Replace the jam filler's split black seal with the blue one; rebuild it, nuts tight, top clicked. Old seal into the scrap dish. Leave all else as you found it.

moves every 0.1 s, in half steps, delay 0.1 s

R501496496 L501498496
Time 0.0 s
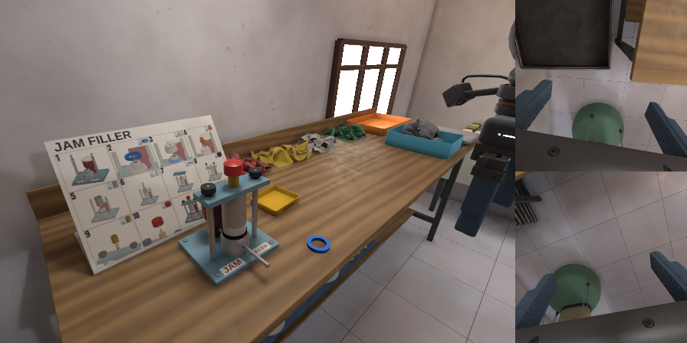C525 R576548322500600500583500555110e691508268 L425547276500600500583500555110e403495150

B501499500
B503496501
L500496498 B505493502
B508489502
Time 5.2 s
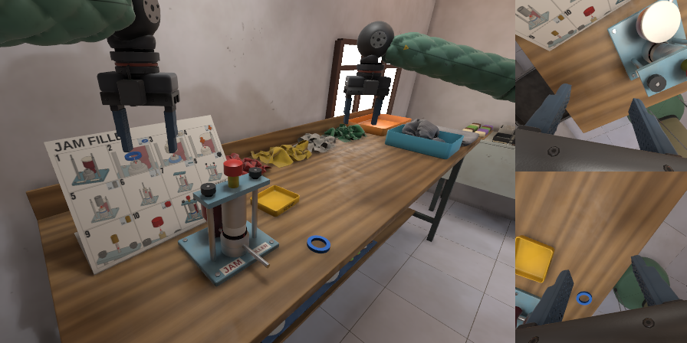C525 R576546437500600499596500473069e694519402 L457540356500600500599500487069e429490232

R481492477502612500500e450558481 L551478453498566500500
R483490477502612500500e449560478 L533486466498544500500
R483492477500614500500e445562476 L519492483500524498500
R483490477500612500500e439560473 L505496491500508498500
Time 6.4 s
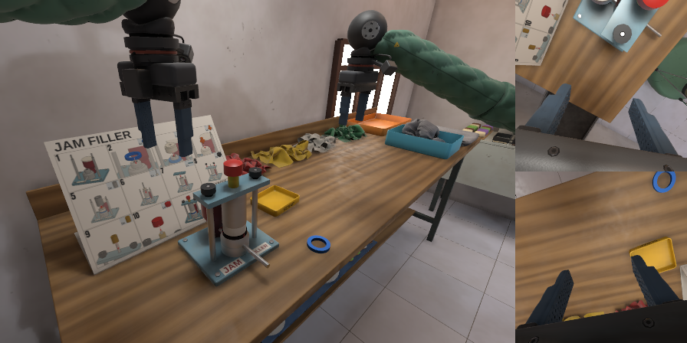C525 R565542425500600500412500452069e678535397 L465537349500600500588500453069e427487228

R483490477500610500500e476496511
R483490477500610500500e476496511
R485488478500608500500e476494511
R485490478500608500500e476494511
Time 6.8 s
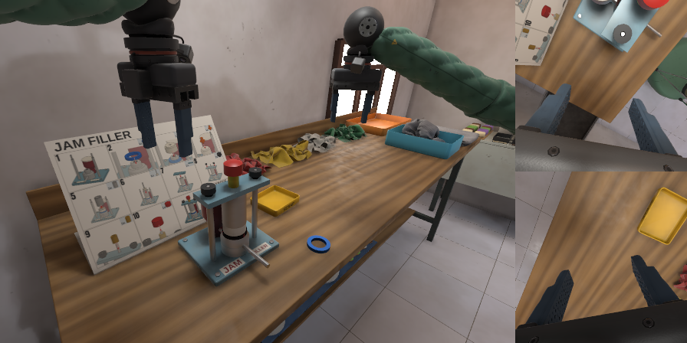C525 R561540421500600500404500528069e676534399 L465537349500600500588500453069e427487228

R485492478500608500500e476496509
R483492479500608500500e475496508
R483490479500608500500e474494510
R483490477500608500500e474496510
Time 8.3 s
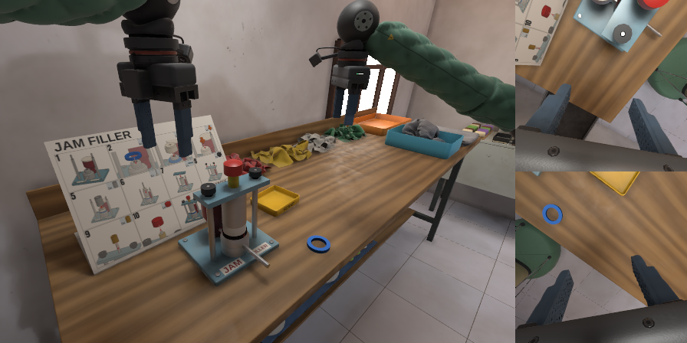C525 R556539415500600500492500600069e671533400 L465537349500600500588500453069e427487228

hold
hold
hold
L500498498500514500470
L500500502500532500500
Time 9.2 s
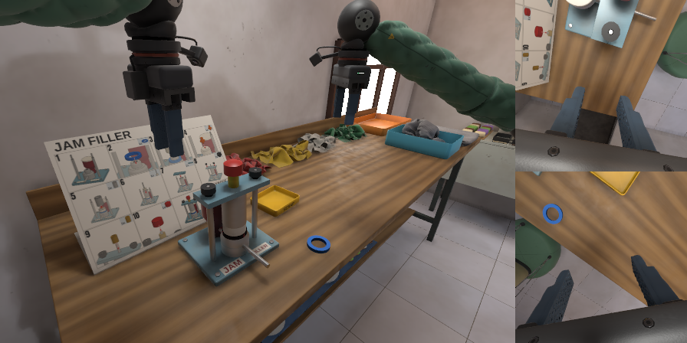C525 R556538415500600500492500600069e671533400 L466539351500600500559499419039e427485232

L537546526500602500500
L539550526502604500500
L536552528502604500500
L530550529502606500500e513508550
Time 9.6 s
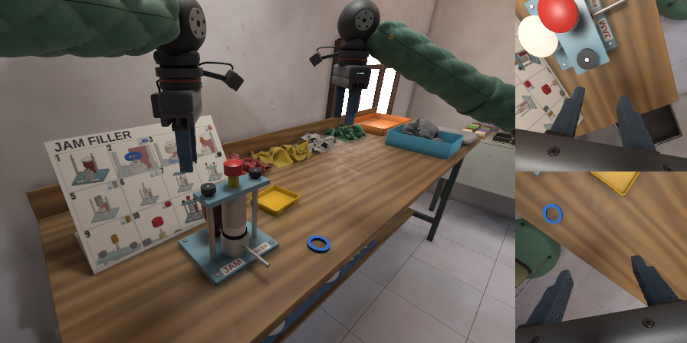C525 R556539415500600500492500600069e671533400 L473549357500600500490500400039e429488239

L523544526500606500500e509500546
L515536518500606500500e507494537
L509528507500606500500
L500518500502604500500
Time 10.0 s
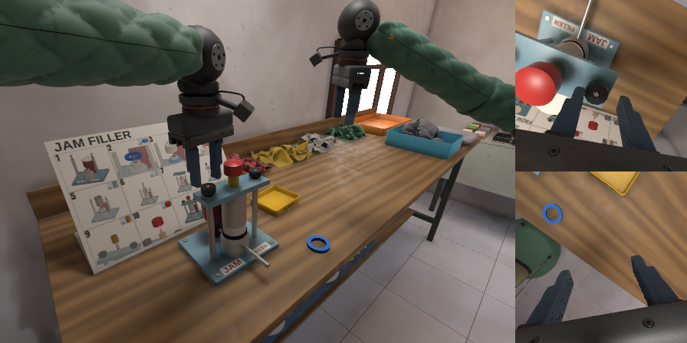C525 R556539415500600500492500600069e671533400 L478558362500600499425499434039e430487246

L501516496502598500500
L501514496500588500500
L500510498500570500500
L500506498500548500500
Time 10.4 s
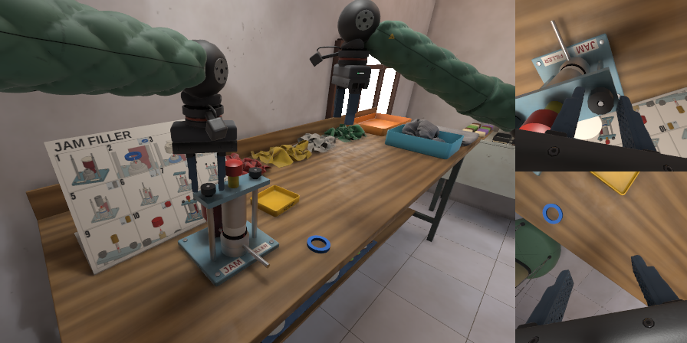C525 R556538415499600500492500600069e672533400 L478562362500600500400500496039e430485247

L500502498500526500500
hold
hold
hold
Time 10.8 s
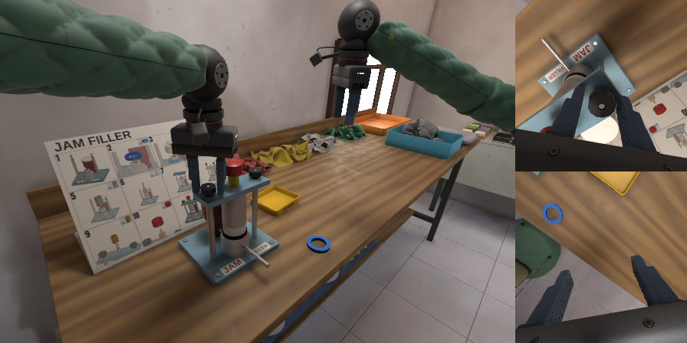C525 R556538415499600500492500600069e672533400 L478563362499600500401500512039e430484247

hold
L501498496500500498461
hold
hold
L498496498
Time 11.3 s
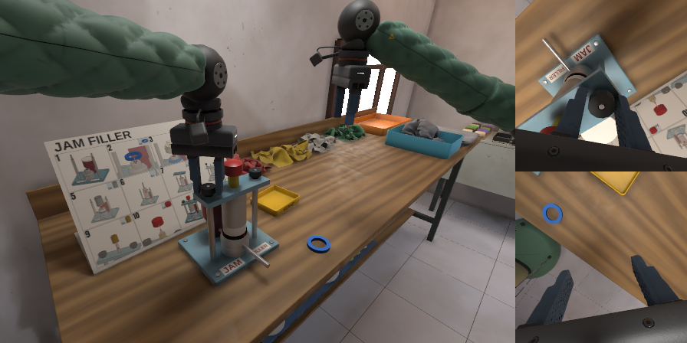C525 R556539415499600500492500600069e672533400 L478563362500600500401500512028e430485247

hold
R501496496
L502496498500492500500
L502496498500454500500
L502496498500412500500e505516505
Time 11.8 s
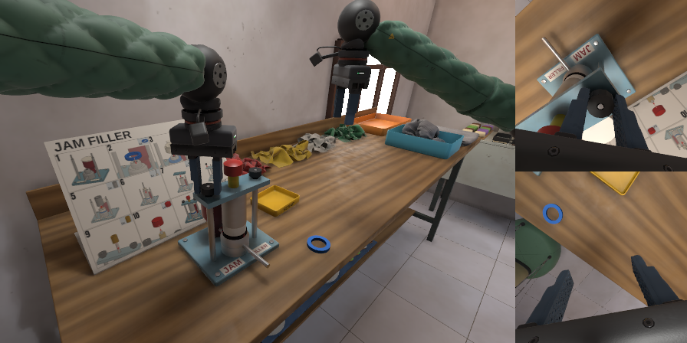C525 R556538415499600500492500600069e671533400 L478563362500600499400500500028e430485247

L500496498502388500500
L500496498500384500500
L498496498500384500500
L498496498500382502500
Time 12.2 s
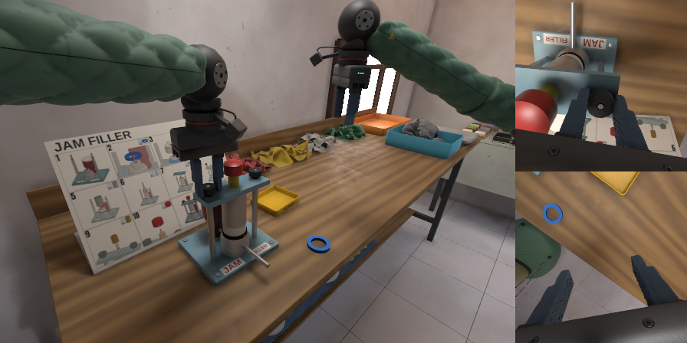C525 R556538415499600500492500600069e672533400 L478563362501600500431500428028e431491245

L498496498500384502500
L497496495500382502500e512530504
L497496495500384502500
L497496495500384502500
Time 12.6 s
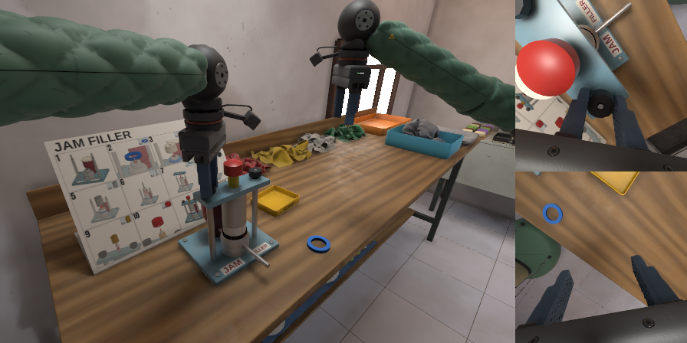C525 R556538415499600500492500600069e671533400 L478563363500600500507500400028e433497244

L497496493500384500500
L497496493500382500500e514532504
L497496492498382500500
L497496492498384500500
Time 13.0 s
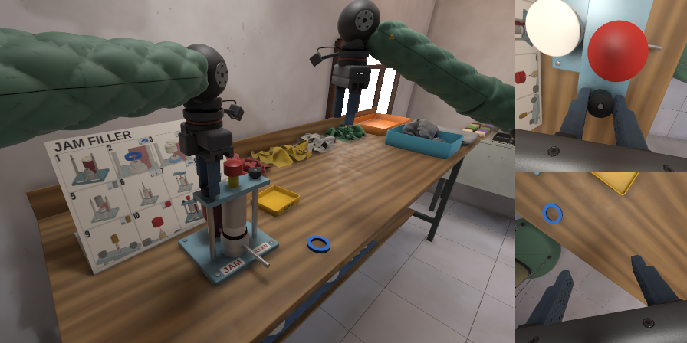C525 R556539415499600500492500600069e671533400 L478563363500600501578500438028e435503243

L497496492498384500500
L499496490498382500500
L499496490498378500500e519538505
L499496490498378500500e519536505
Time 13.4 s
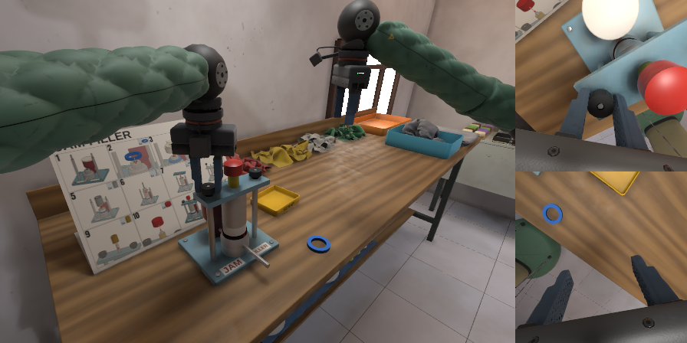C525 R556539415499600500492500600069e671533400 L477563363500600501598500518028e439511242

L501496490498380500500e523540505
L501496490500380498500e527546506
L503496490500380498500e529548506
L503496490500380498500e531548509
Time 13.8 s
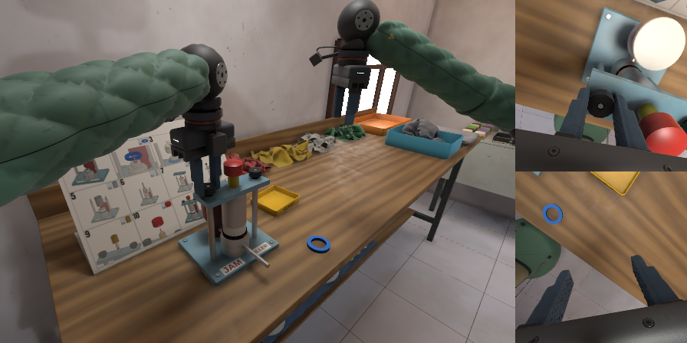C525 R556539415499600500492500600069e671533400 L477563363499600501550500587028e443520241

L503496492500380498500e533550509
L505496493500376498500e537554509
L505496495500380498500e541554510
L505496495500380498500
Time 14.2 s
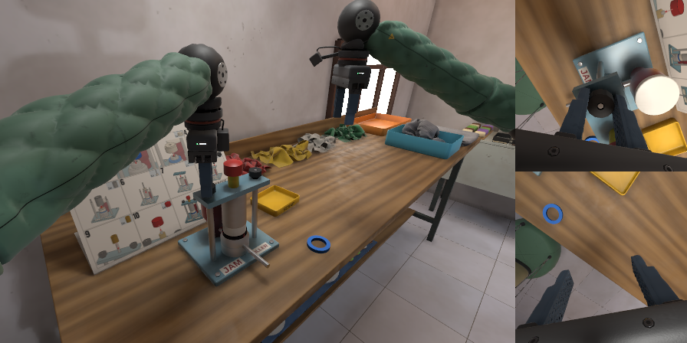C525 R556538415499600500492500600069e671533400 L477563362499600500466500594028e450530241

L505496497500396498511
L503496496502442498500
hold
L498498498500498500500
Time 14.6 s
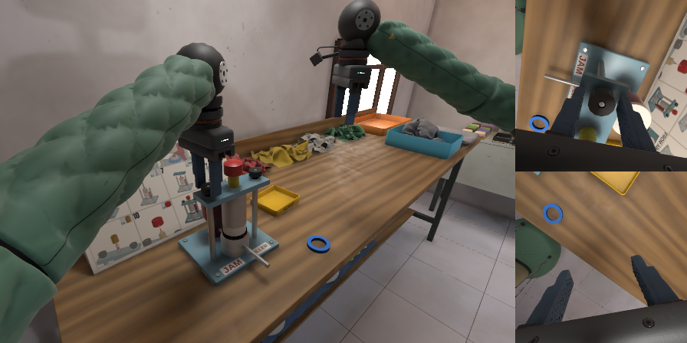C525 R556538415499600500492500600069e671533400 L478563362500600500426500568039e456537241

L500498498500518500500e490486511
L500498498500562500500
L498498498500602500500
L500496498500616500500
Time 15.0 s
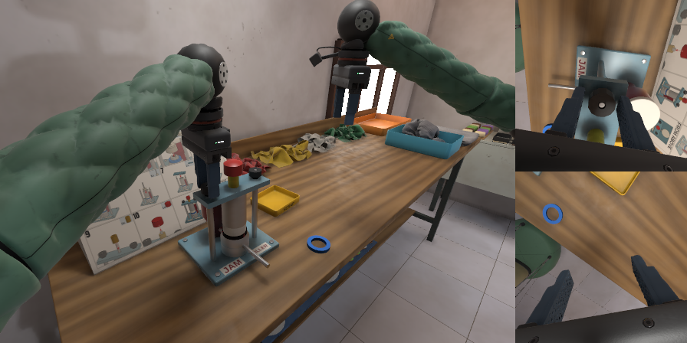C525 R556539415500600500492500600069e671533400 L477563363500600500457500590039e451531241

L501496496500620500500e465446507
L501496496500620498500
L501496496500618498500
L501498496500622500500
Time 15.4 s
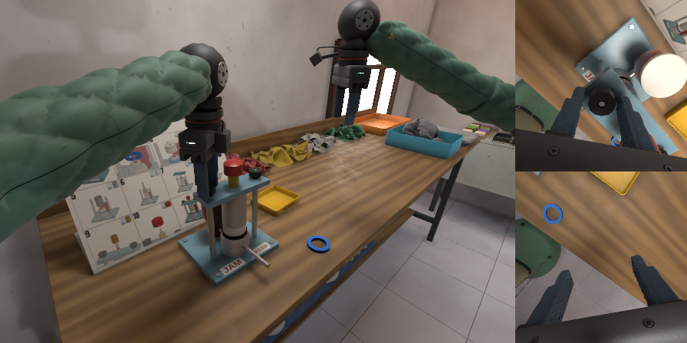C525 R556538415499600500492500600069e671533400 L478563362500600500541500591039e444521241

L500496498500618500500e476454515
L500496498500622500500
L498496498500618500500
L501498496500618500500
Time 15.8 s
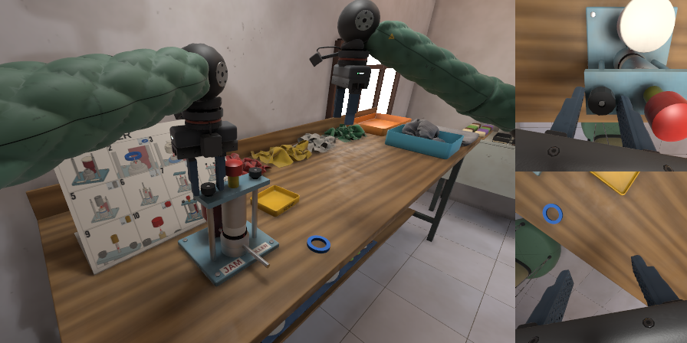C525 R556539415499600500492500600069e671533400 L478563362500600500595500530039e439512242

L501496496500620500500e484460516
L500496498500620500500
L498496498500622500500
L501496496500620500500
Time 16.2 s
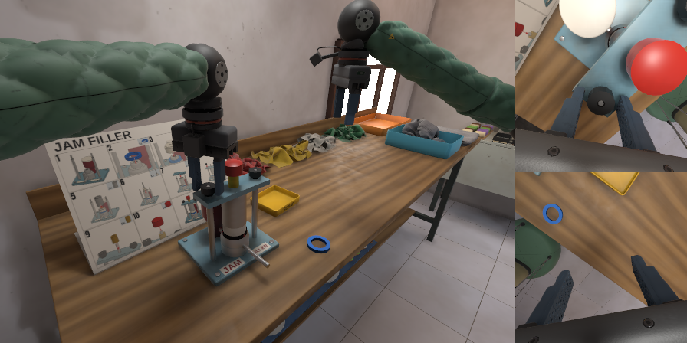C525 R556538415499600500492500600069e671533400 L478563362500600500585500447039e436504243

L501498496500620500500
L500496498500620500500e491464519
L500498498500620500500
L500496498500622500500
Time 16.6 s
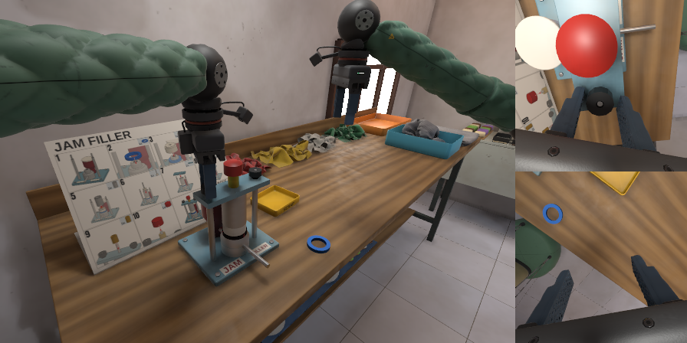C525 R556538415499600500492500600069e671533400 L477563363500600500515500401039e433496244

L501498496500620500500
L501496496500620500500
L501496496500604500500e496474516
L500496498500560500500
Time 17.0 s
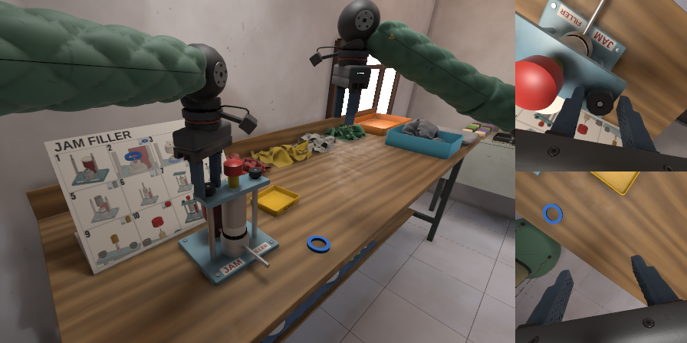C525 R556538415499600500492500600069e671533400 L478563362500600500438500421039e431491245

hold
L501498496
hold
hold
L500496498500500500461
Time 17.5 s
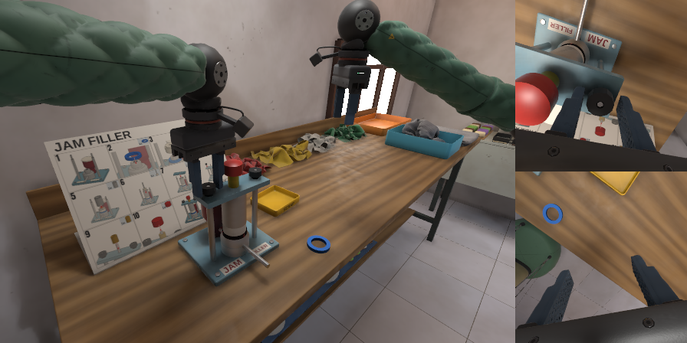C525 R556538415499600500492500600069e671533400 L478563362500600500432500427039e431490246

hold
hold
L499498496
L499498496500496500500
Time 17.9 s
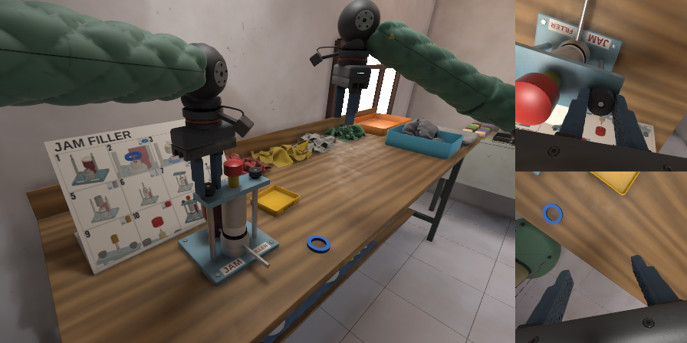C525 R556538415499600500492500600069e672533400 L478563363500600500432500427028e431490246

L499498496500462500500
L499498496500416500500
L499498496500388500500
L499498496500380500500e512532504
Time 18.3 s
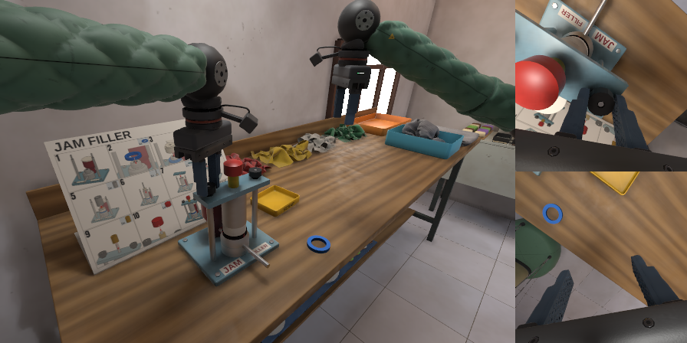C525 R556538415499600500492500600069e671533400 L478563363500600500475500403028e432494245

L499498496500380500500
L499498496500378500500
L499498496500380500500
L499498496500380500500e514534502
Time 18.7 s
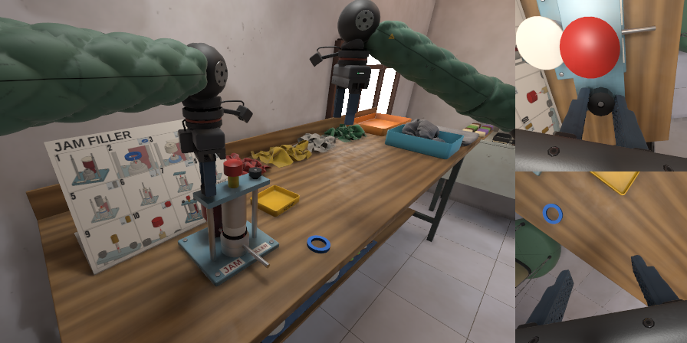C525 R556538415499600500492500600069e671533400 L478563363500600500556500417028e435501244

L499498494500380500500
L499498494500378500500
L499498494500380500500
L499498494500380500500
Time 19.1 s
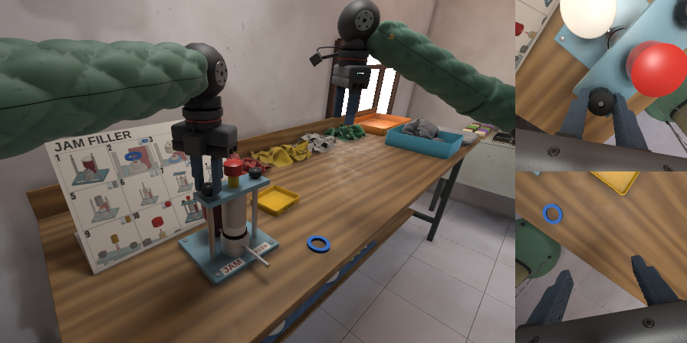C525 R556539415499600500492500600069e671533400 L478563363500600500599500488028e437508242

L499498494500378500500e521540505
L501498494500378500500
L501498494500380500500
L501498494500382500500e525544506
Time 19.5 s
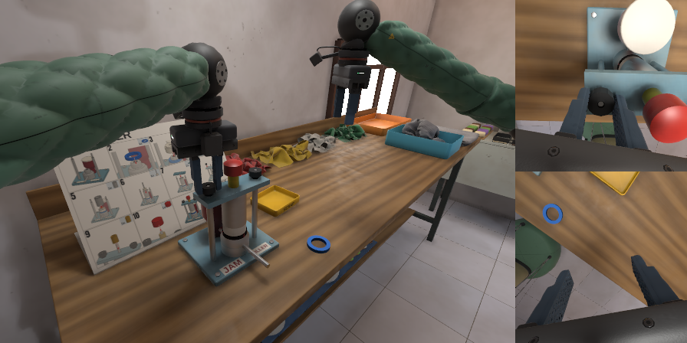C525 R556538415499600500492500600069e671533400 L477563363500600500574500567028e442516241

L501498494500380500500
L501498494500378500500
L501498494500378500500e535550507
L501498494500380500500
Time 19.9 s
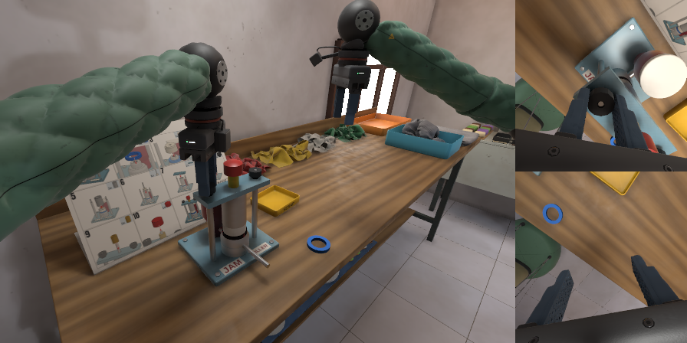C525 R556538415499600500492500600069e671533400 L477563363500600500498500600028e447526241

L501498494500378500500
L501498496502380500511e541552510
L501498496502416500500
L501498496500462500500
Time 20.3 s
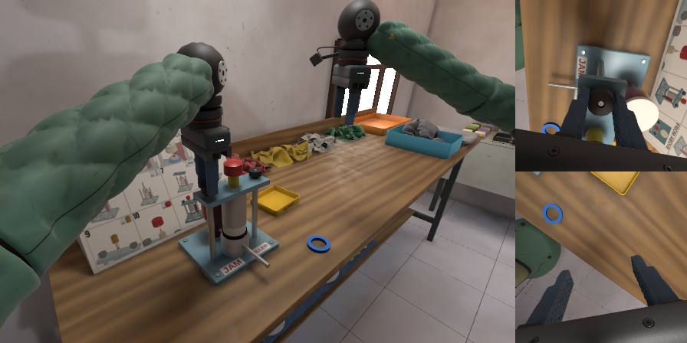C525 R556538415499600500492500600069e671533400 L477563362500600500429500571039e454535241

L500498498500492500500
L500498498500502500500
L500498498500538500500
L500496498500584500500
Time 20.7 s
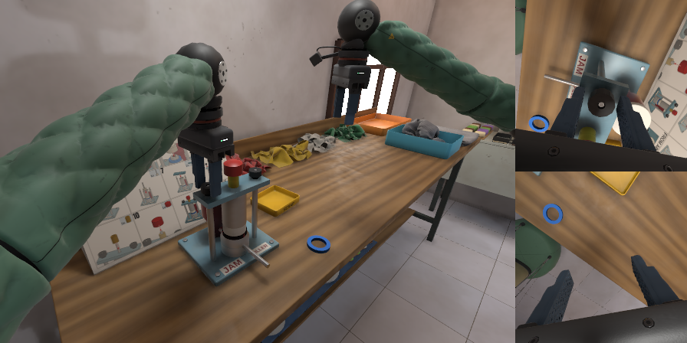C525 R556539415499600500492500600069e671533400 L478563362500600500434500575039e454534241

L500496498500612500500e463448507
L501496496500618500500
L499496496500618500500
L501496496500622498500e471452508
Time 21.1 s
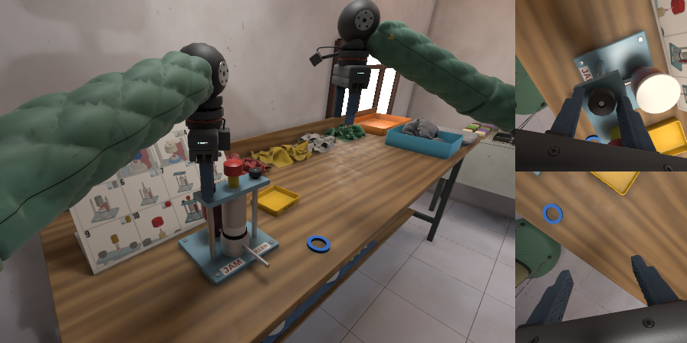C525 R556538415499600500492500600069e671533400 L478563362499600500509500600039e446524241

L498496498500620498500
L498496498500620498500
L501498496500620500500e478458511
L501498496500618500500
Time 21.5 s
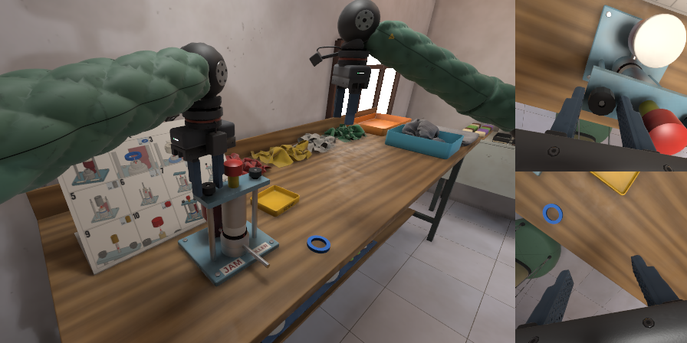C525 R556539415499600500492500600069e671533400 L478563362500600500582500558039e441515241

L500496498500618500500
L500496498500620498500
L500496498500618498500e486460514
L501496496500620500500
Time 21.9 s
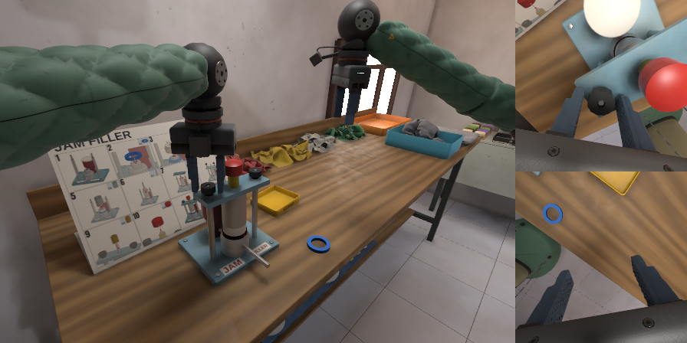C525 R556538415499600500492500600069e671533400 L478563362500600500597500477039e437506242

L501496496500620500500
L501498496500620500500
L498496498500620500500
L499498496500620500500e490466515
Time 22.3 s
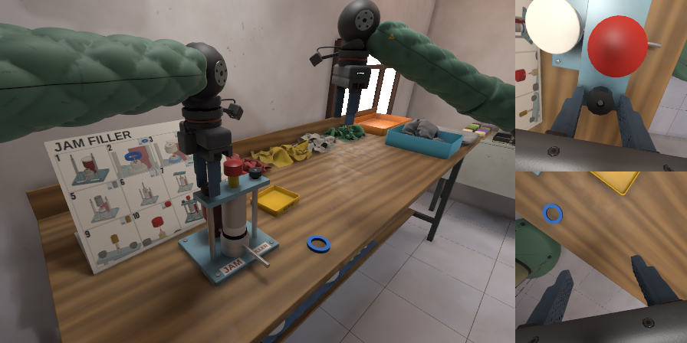C525 R556538415499600500492500600069e671533400 L478563362500600500546500411039e434499244

L500498498500620500500
L500496498500620500500
L502496498500618500500
L501496496500614498500
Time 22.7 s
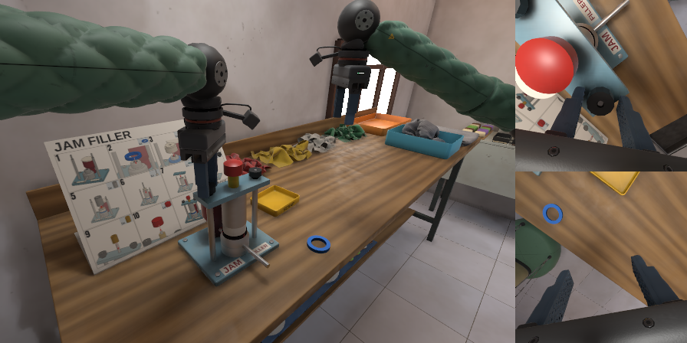C525 R556538415499600500492500600069e671533400 L477563363500600500462499407039e432492245

L501498496500580498500e498482514
L498496498502538500500
hold
L501498496500500500500
